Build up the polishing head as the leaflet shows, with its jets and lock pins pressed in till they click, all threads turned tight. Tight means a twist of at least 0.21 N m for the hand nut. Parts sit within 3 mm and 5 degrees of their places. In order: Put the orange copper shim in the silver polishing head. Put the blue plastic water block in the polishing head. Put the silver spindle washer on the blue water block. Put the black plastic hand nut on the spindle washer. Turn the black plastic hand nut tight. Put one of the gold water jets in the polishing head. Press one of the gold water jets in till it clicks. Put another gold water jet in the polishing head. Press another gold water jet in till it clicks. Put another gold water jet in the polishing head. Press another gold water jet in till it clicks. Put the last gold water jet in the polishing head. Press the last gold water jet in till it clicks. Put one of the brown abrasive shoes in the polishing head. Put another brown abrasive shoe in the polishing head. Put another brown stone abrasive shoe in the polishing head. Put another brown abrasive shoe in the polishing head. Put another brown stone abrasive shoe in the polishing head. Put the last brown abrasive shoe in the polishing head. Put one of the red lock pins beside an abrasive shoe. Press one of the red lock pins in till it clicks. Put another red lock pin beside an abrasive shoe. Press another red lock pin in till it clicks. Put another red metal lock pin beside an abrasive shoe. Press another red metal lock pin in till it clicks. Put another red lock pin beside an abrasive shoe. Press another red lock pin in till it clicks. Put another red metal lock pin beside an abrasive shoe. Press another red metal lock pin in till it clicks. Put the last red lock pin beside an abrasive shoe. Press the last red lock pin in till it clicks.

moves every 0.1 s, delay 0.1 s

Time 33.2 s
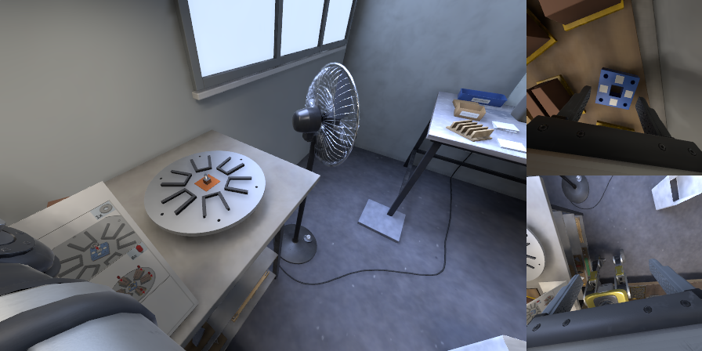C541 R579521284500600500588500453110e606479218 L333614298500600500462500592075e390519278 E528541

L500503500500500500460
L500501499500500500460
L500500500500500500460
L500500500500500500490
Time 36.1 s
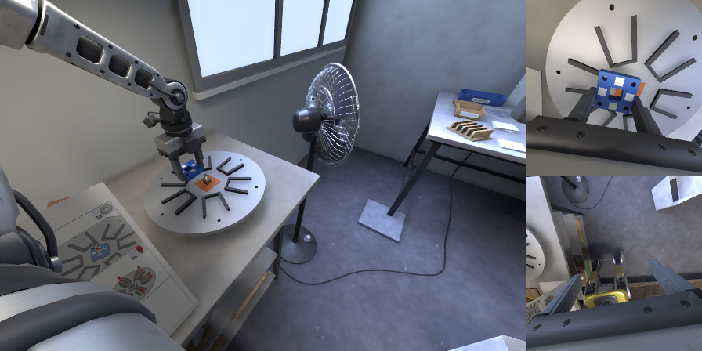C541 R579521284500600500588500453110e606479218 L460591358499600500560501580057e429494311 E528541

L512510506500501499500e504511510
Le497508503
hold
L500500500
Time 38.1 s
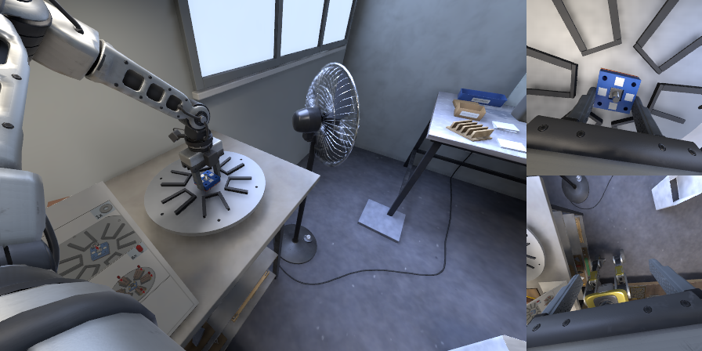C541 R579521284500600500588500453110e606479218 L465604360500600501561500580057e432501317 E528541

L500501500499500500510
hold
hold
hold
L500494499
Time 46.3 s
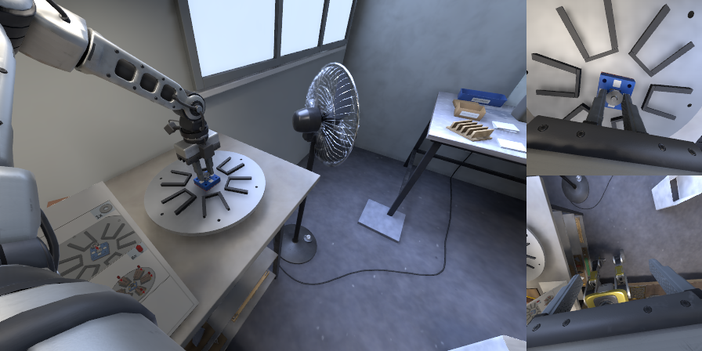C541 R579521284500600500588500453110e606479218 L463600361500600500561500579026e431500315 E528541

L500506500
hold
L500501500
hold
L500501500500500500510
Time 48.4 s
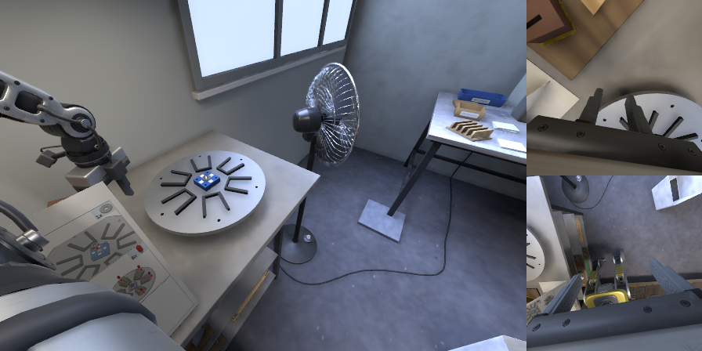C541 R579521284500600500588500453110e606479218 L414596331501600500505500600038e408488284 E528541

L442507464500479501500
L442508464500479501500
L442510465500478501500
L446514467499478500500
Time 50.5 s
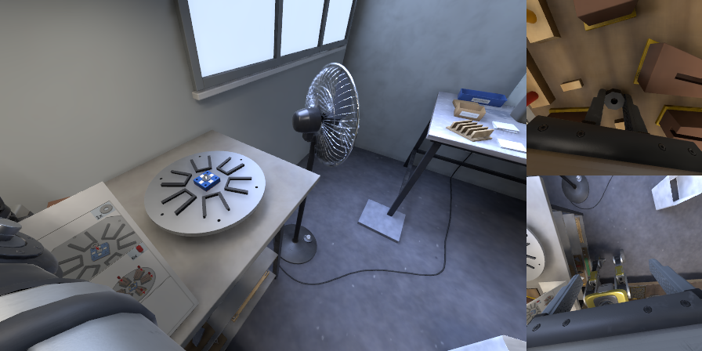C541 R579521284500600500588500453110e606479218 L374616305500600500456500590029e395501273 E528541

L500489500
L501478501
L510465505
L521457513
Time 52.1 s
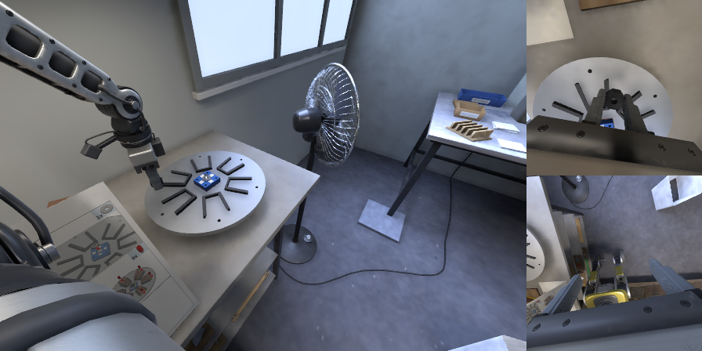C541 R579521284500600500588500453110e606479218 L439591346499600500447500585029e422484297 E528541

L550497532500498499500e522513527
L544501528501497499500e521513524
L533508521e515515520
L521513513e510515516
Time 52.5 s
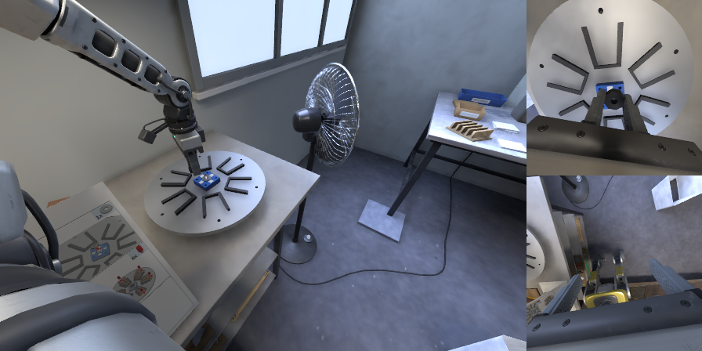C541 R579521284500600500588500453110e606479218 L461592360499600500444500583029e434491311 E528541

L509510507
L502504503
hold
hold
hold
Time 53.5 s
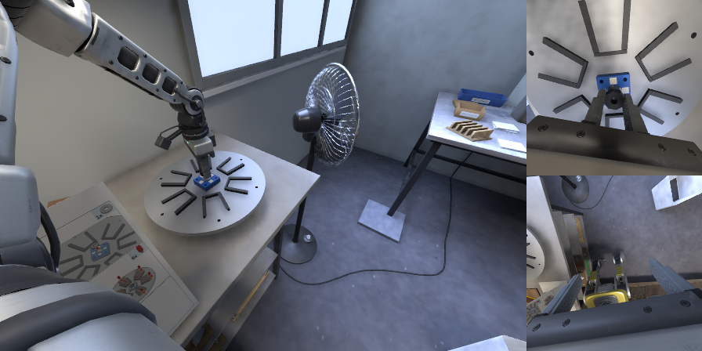C541 R579521284500600500588500453110e606479218 L463597361500600500444500583029e436495315 E528541

hold
hold
hold
L500502500
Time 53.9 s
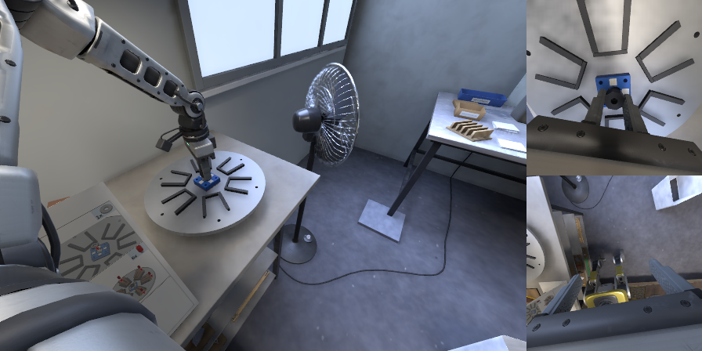C541 R579521284500600500588500453110e606479218 L463598361500600500444500583029e436495315 E528541

L500503500500504500500
L500503500500524500500
L500502500500546500500
L500502500500555500500
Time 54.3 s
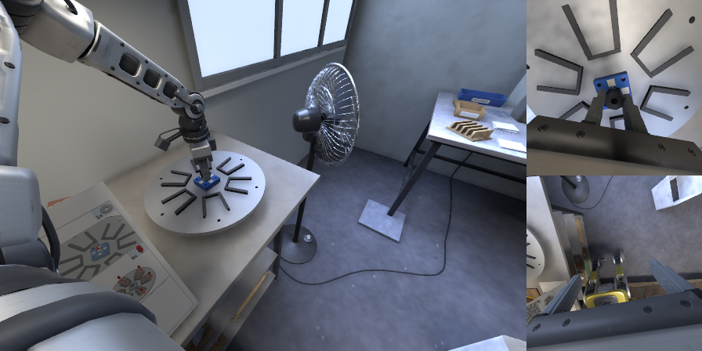C541 R579521284500600500588500453110e606479218 L463598361500600500476500597029e433497315 E528541

L500502500500557500500
L500502500500558500500
L500502500500558500500
L500502500500558500500
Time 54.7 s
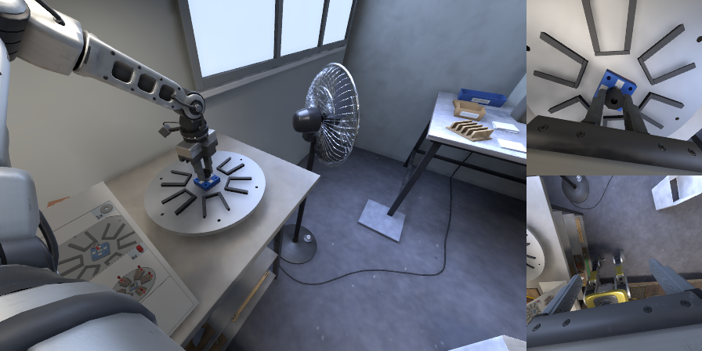C541 R579521284500600500588500453110e606479218 L463598361500600500549500587029e428501315 E528541

L499502500500558500500e486514499
L499502500500558500500
L499502500500558500500
L500502500500558500500
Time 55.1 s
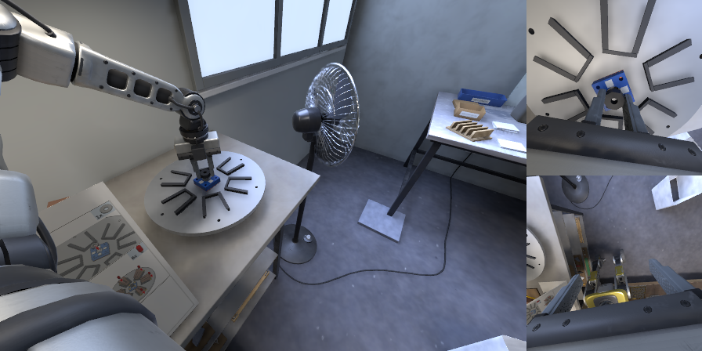C541 R579521284500600500588500453110e606479218 L463598361500600500598500519029e423506315 E528541

L499502500500558500500
L499502500500558500500
L499502500500558500500
L499502500500558500500e493510499
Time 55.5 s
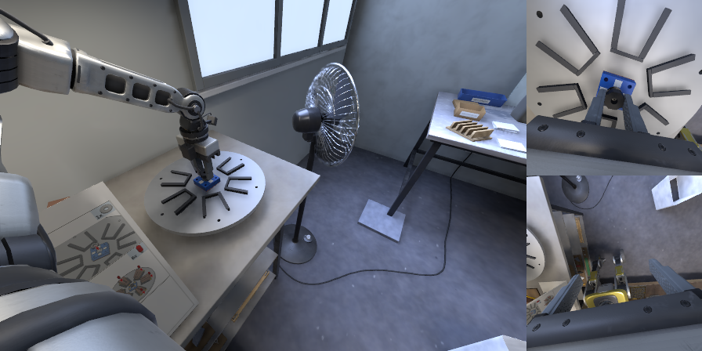C541 R579521284500600500588500453110e606479218 L463599361500600500578500437029e420509314 E528541

L499502500500558500500
L499501500500558500500
L499501500500558500500
L499501500500557500500
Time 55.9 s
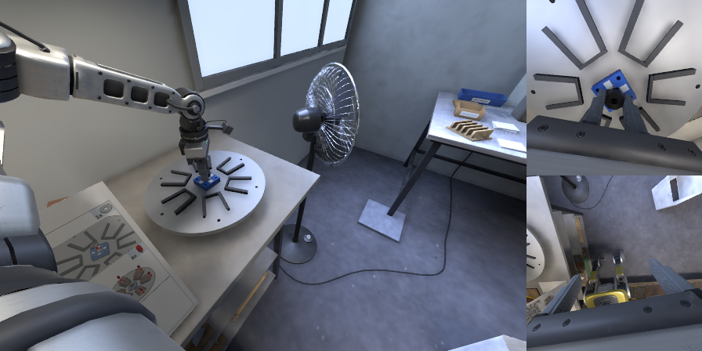C541 R579521284500600500588500453110e606479218 L463598361500600500502500400029e418512314 E528541

L499501500500557500500
L499501500500558500500e496508500
L499502500500558500500e498504500
L499501500500557500500
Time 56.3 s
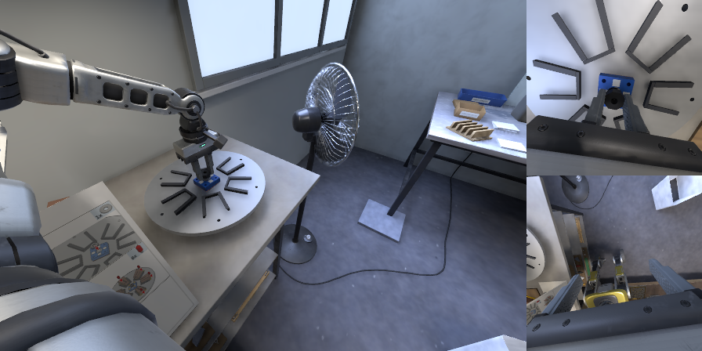C541 R579521284500600500588500453110e606479218 L463599361500600500418500442029e417515314 E528541

L499501500500557500500
L499501500500558500500
L499501500500554500500
L499501500500533500500
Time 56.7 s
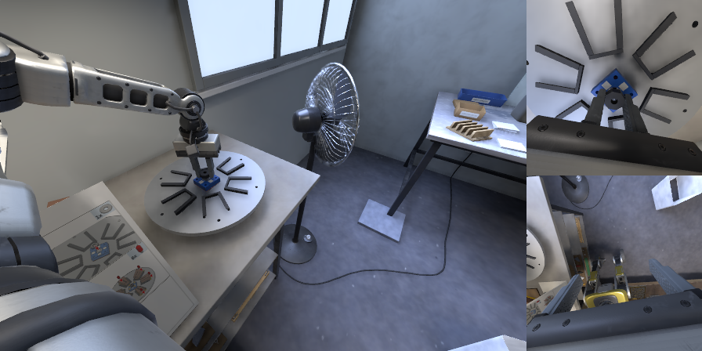C541 R579521284500600500588500453110e606479218 L463599361500600500401500514029e416515314 E528541

L499501500500512500500
hold
hold
L499501500500499500511
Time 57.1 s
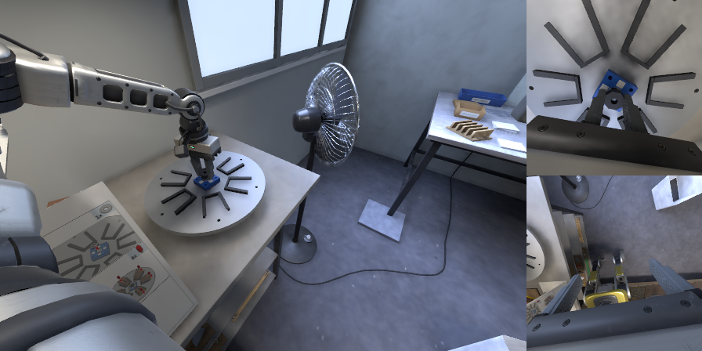C541 R579521284500600500588500453110e606479218 L463599361500600500406500533029e416516314 E528541

hold
hold
L501500500500500500500
L501500500500496500500
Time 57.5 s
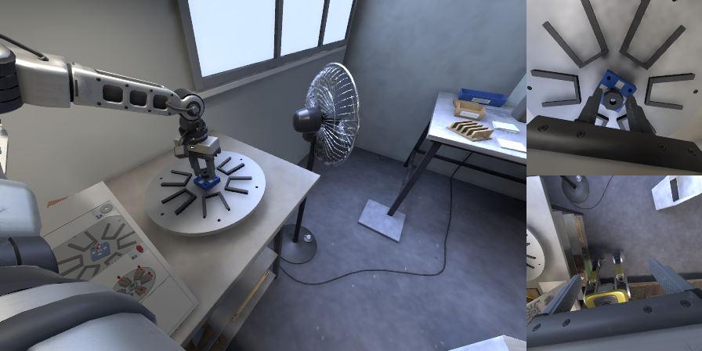C541 R579521284500600500588500453110e606479218 L463599361500600500406500533040e416516314 E528541

L501500500500477500500
L500500500500456500500
L500500500500446500500
L500499500500444500500
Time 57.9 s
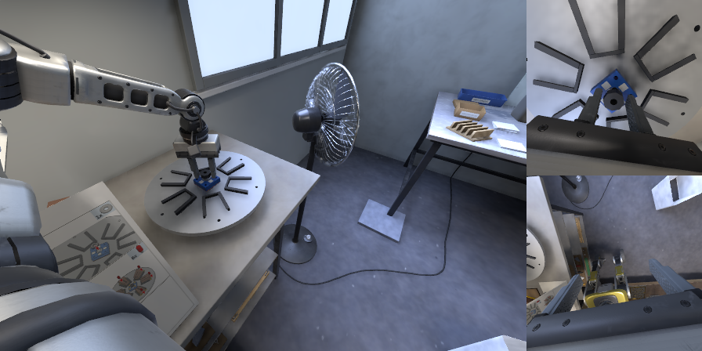C541 R579521284500600500588500453110e606479218 L463599361500600500402500478040e417514314 E528541

L500500500500444500500e502496500
L500500500500444500500
L500500500500444500500
L500499500500444500500
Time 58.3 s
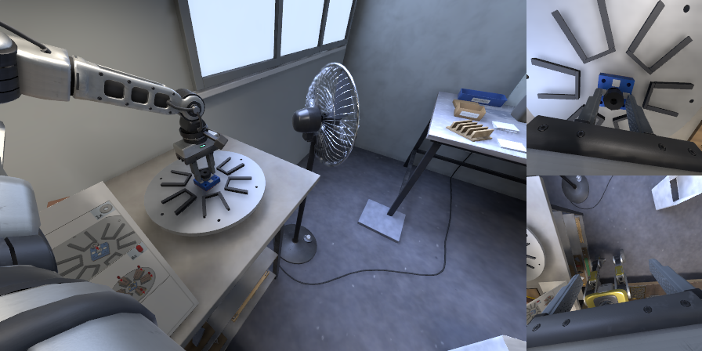C541 R579521284500600500588500453110e606479218 L463599361500600500442500418040e418512314 E528541

L500500500500444500500e503495500
L500500500500444500500
L500500500500444500500
L500500500500444500500
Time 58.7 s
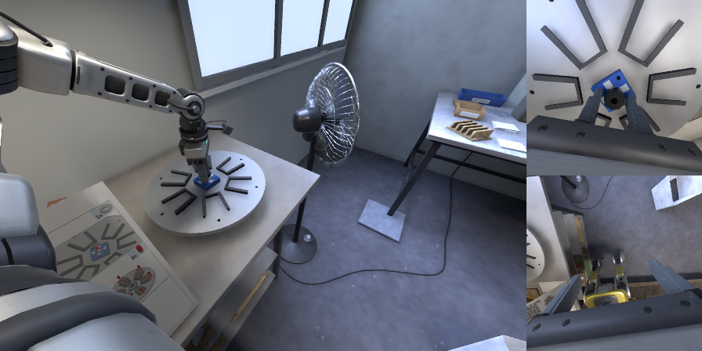C541 R579521284500600500588500453110e606479218 L463599361500600500523500403040e420510314 E528541

L500500500500444500500
L500500500500444500500e506493501
L500500500500444500500
L500500500500444500500
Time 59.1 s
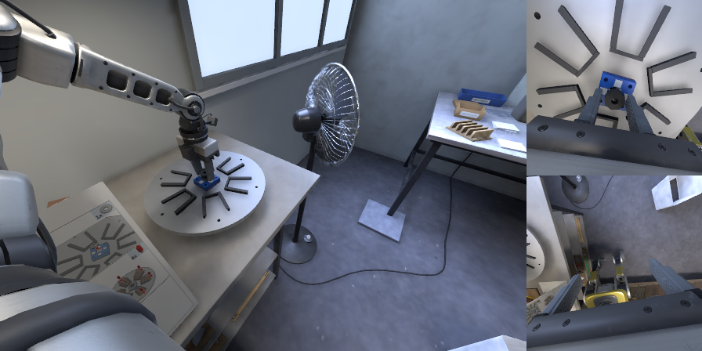C541 R579521284500600500588500453110e606479218 L463599361500600500588500453040e423506314 E528541

L500499500500444500500
L501499500500444500500
L500500500500444501500
L500500500500444501500
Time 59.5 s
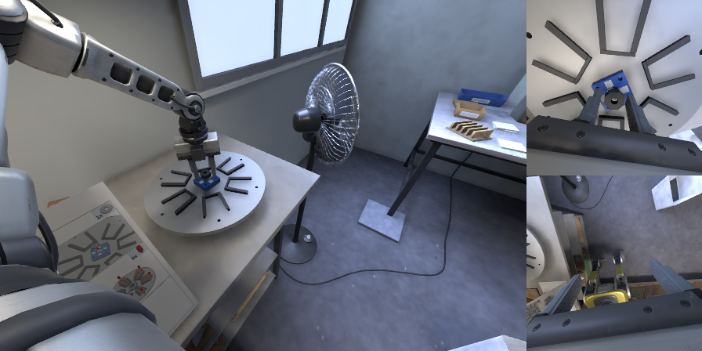C541 R579521284500600500588500453110e606479218 L463599361500600500589500545040e429500315 E528541

L500500500500444500500e507495500
L500500500500445500500e501500500
L499500500500445500500e500500500
L500500500500444500500e500500500
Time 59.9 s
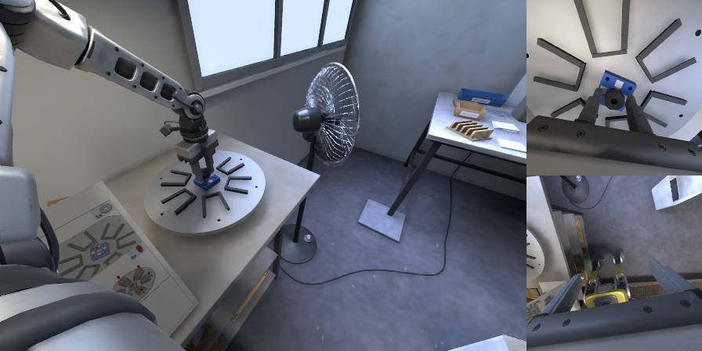C541 R579521284500600500588500453110e606479218 L463599361500600500536500593040e431498315 E528541

L501500499500444500500
L500500499500448500500
L500500501500467500500e507495500
L500500500500488500460
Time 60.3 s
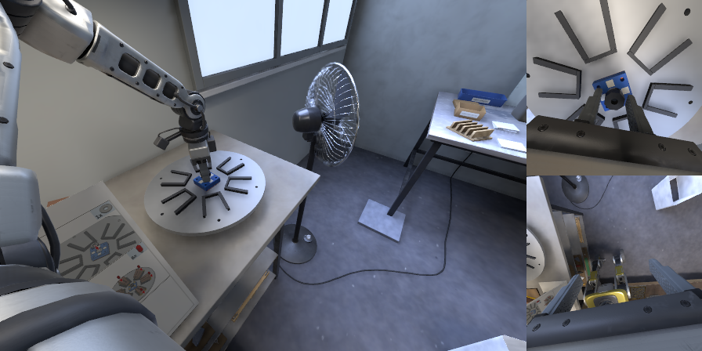C541 R579521284500600500588500453110e606479218 L463598361500600500460500592040e434496315 E528541

hold
hold
hold
L499500500500505500500
L500500500500524500500
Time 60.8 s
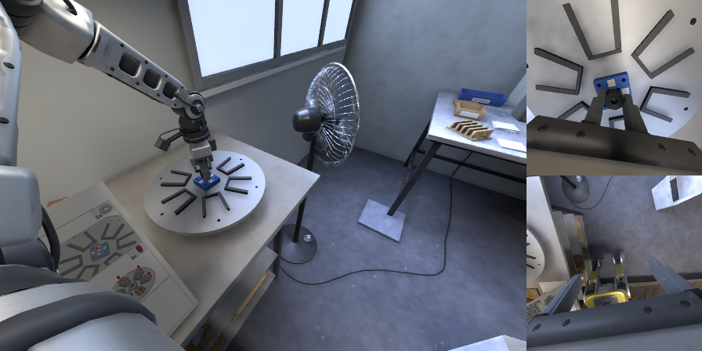C541 R579521284500600500588500453110e606479218 L463599361500600500457500590029e434496315 E528541

L500500500500544500500
L500500500500554500500
L499500500500556500500
L499500500500556500500
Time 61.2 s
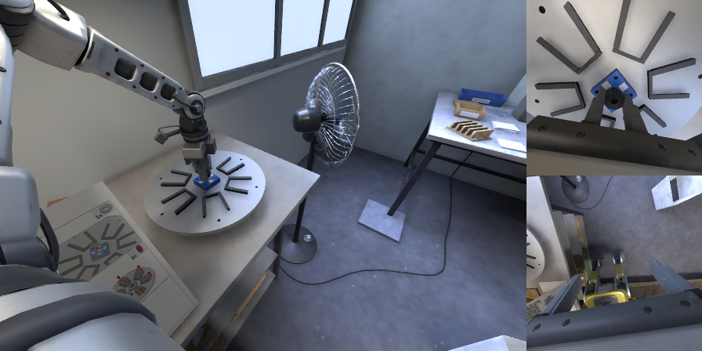C541 R579521284500600500588500453110e606479218 L463599361500600500511500599029e430499315 E528541

L499500500500556500500
L500500500500556500500
L500500500500556500500
L499500500500556500500e489512499
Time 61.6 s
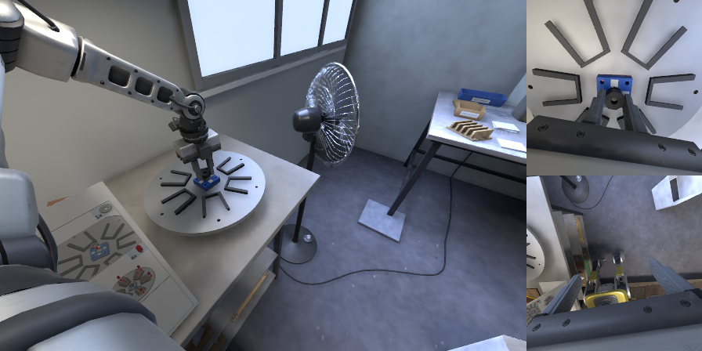C541 R579521284500600500588500453110e606479218 L463599361500600500587500549029e424505314 E528541

L499500500500556500500
L499500500500556500500
L499500500500556500500
L499500500500556500500
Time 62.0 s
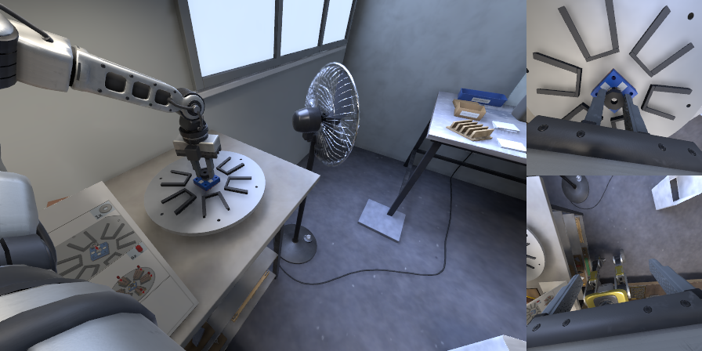C541 R579521284500600500588500453110e606479218 L463599361500600500597500477029e421508314 E528541

L499500500500555500500
L499500500500556500500
L499500500500556500500e495509500
L499500500500556500500
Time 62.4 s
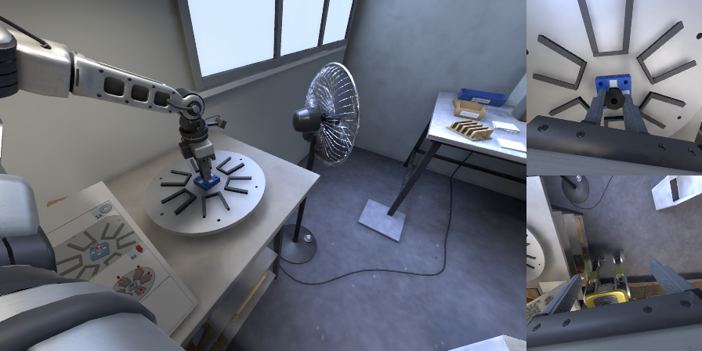C541 R579521284500600500588500453110e606479218 L463599361500600500538500408029e418512314 E528541

L499500500500556500500
L499500500500556500500
L499500500500556500500
L499500500500556500500
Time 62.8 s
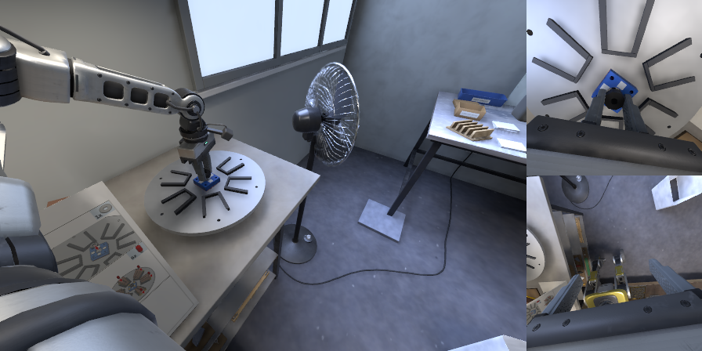C541 R579521284500600500588500453110e606479218 L463599361500600500466500406029e417514314 E528541

L499500500500556500500
L499500500500556500500
L499500500500556500500
L499500500500556500500
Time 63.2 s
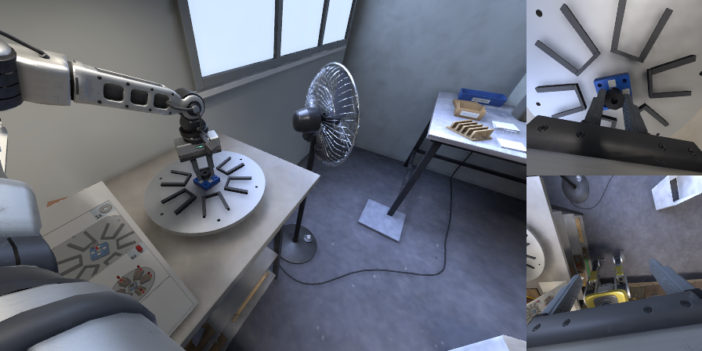C541 R579521284500600500588500453110e606479218 L463599361500600500404500473029e417515314 E528541

L499500500500552500500
L499500500500533500500
hold
hold
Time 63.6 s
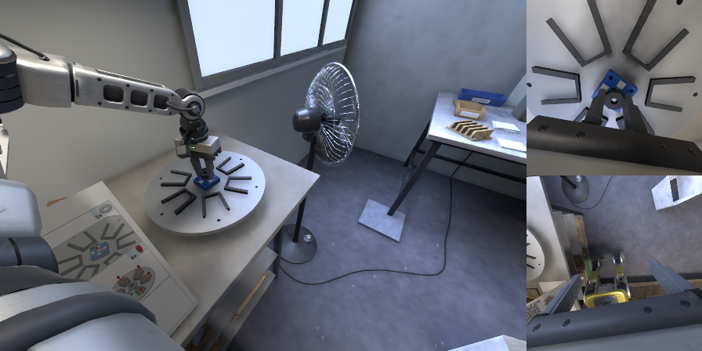C541 R579521284500600500588500453110e606479218 L463599361500600500405500532029e416516314 E528541

hold
L499500500500500500511
hold
hold
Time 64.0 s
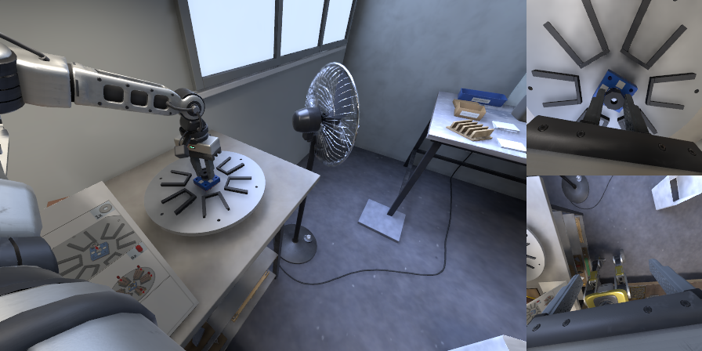C541 R579521284500600500588500453110e606479218 L463599361500600500406500533040e416516314 E528541

hold
L501500500500487500500
L501500500500465500500
L500500500500449500500
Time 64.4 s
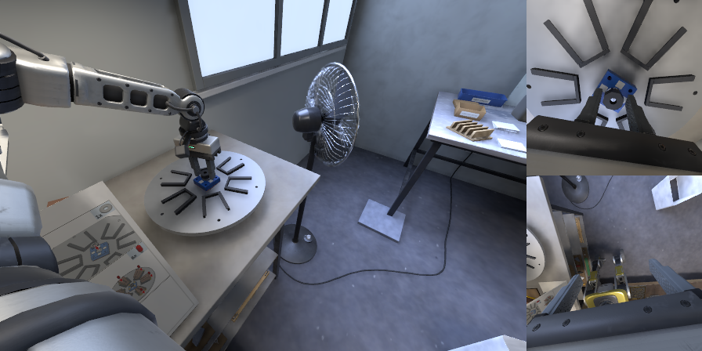C541 R579521284500600500588500453110e606479218 L463599361500600500402500519040e417515314 E528541

L500500500500444500500
L500499500500444500500
L500500500500444500500e501497500
L500500500500444500500
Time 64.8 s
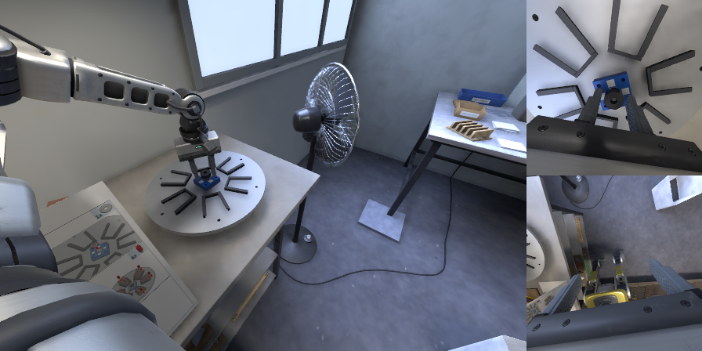C541 R579521284500600500588500453110e606479218 L463599361500600500414500449040e418513314 E528541

L500500500500444500500
L500500500500444500500
L500500500500444500500
L500500500500444500500
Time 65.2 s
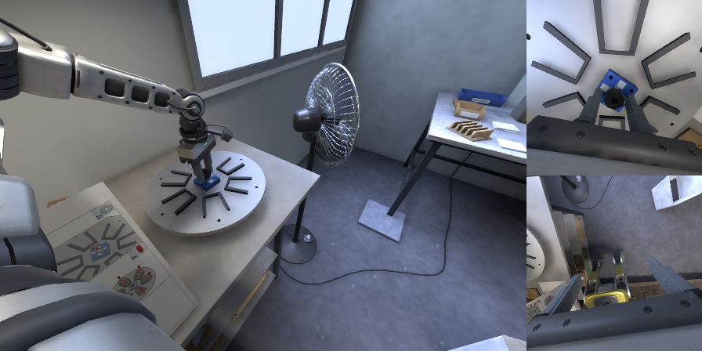C541 R579521284500600500588500453110e606479218 L463599361500600500492500400040e420510314 E528541

L500500500500444500500e504494500
L501500500500444500500
L500500500500444501500
L500500500500444500500
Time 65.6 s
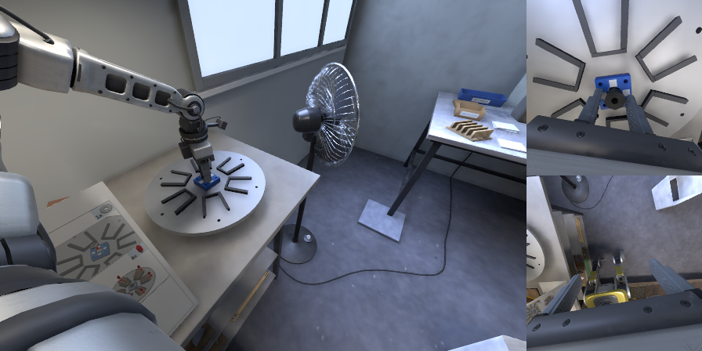C541 R579521284500600500588500453110e606479218 L463599361500600500561500421040e422508314 E528541

L500500500500444500500
L500500500500445500500
L500500500500445500500e509491501
L500500499500444500500
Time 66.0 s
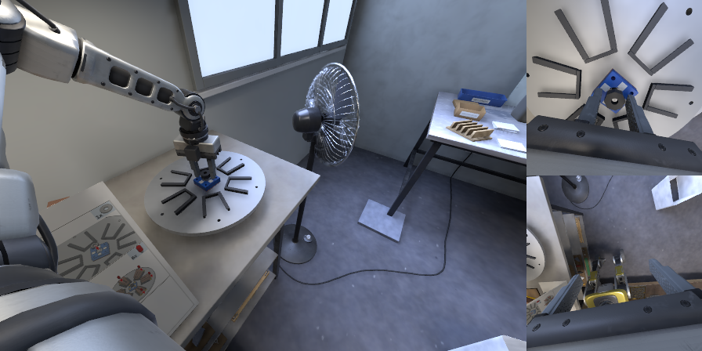C541 R579521284500600500588500453110e606479218 L463599361500600500600500493040e426503315 E528541

L500500500500444500500
L500500500500444500500
L500499500500444500500e508494500
L500500500499444500500e499502500
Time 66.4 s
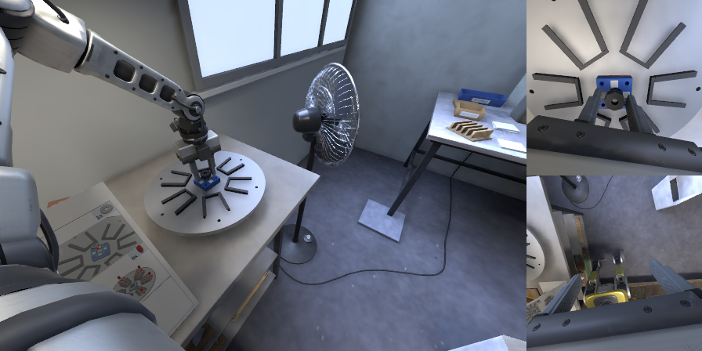C541 R579521284500600500588500453110e606479218 L463599361500600500571499570040e431499315 E528541

L500500500499444500500e498503501
L500500500500444501500e501500501
L501500500500444501500
L500500500500457500500
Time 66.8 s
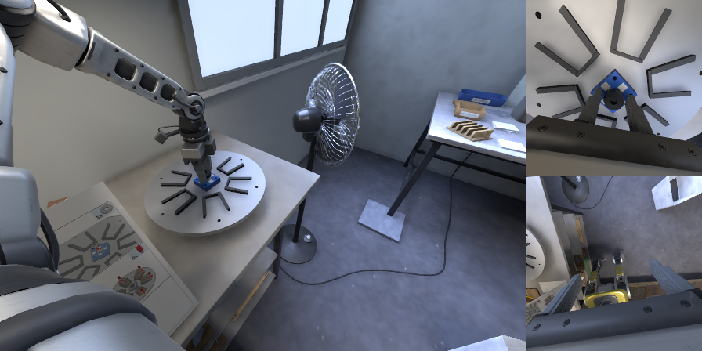C541 R579521284500600500588500453110e606479218 L463599361500600500494500600040e431499315 E528541

L500500500500479500500
L500500500500495500460
hold
hold
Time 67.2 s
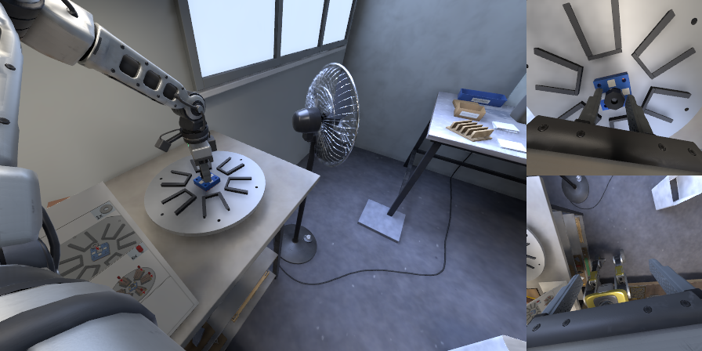C541 R579521284500600500588500453110e606479218 L463599361500600500456500590029e434497315 E528541

hold
L500500500500513500500
L500500500500535500500
L500500500500550500500
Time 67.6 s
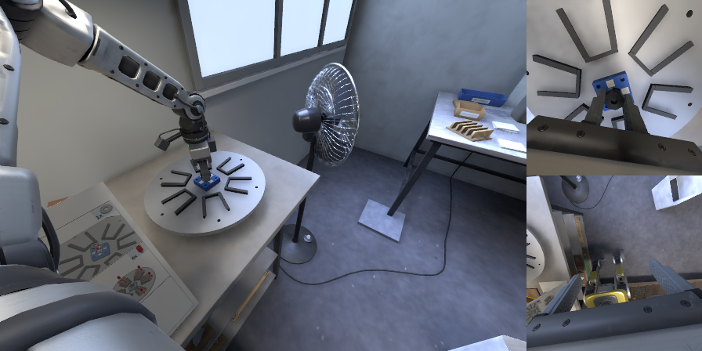C541 R579521284500600500588500453110e606479218 L463599361500600500470500595029e434497315 E528541

L500500500500555500500
L500500500500556500500
L500500500500556500500
L500500500500556500500e486514499
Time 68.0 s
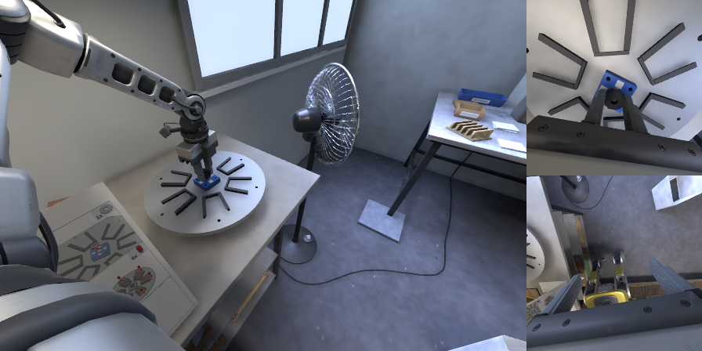C541 R579521284500600500588500453110e606479218 L463599361500600500550500587029e428502315 E528541

L500500500500556500500
L499500500500556500500
L499500500500556500500
L500500500500556500500
